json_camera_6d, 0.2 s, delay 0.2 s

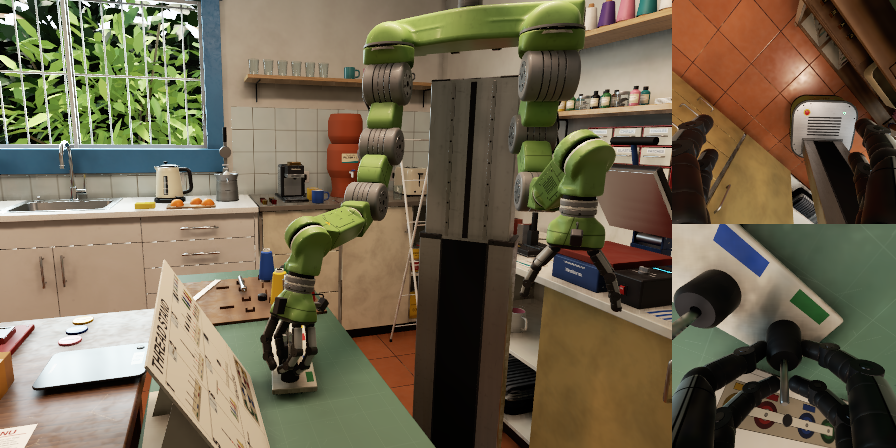R -103 278 886, -19 98 -3, 76 12 -64, 26, tips 19 -20 147, 18 21 147, -18 11 144, -18 -11 143. L 432 130 832, -1 98 18, -88 -9 47, 126, tips 18 74 147, 18 -74 147, -18 -74 147, -18 74 147. Base. Camera 484, 1 -98 -18
{"right": {"position": [-0.103, 0.278, 0.886], "rotation": [0.625, 0.145, 0.767, 0.757, 0.123, -0.641], "gripper": 0.026, "thumb": [0.019, -0.020, 0.147], "index": [0.018, 0.021, 0.147], "middle": [-0.018, 0.011, 0.144], "ring": [-0.018, -0.011, 0.143]}, "left": {"position": [0.432, 0.130, 0.832], "rotation": [-0.479, 0.158, -0.863, -0.878, -0.093, 0.470], "gripper": 0.126, "thumb": [0.018, 0.074, 0.147], "index": [0.018, -0.074, 0.147], "middle": [-0.018, -0.074, 0.147], "ring": [-0.018, 0.074, 0.147]}, "base": [0.000, 0.000, 0.000]}

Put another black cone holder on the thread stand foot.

{"right": {"position": [-0.103, 0.279, 0.886], "rotation": [0.625, 0.145, 0.767, 0.757, 0.124, -0.641], "gripper": 0.031, "thumb": [0.019, -0.023, 0.147], "index": [0.018, 0.024, 0.147], "middle": [-0.018, 0.017, 0.145], "ring": [-0.018, -0.016, 0.145]}, "left": {"position": [0.431, 0.130, 0.833], "rotation": [-0.480, 0.157, -0.863, -0.878, -0.093, 0.470], "gripper": 0.126, "thumb": [0.018, 0.074, 0.147], "index": [0.018, -0.074, 0.147], "middle": [-0.018, -0.074, 0.147], "ring": [-0.018, 0.074, 0.147]}, "base": [0.000, 0.000, 0.000]}
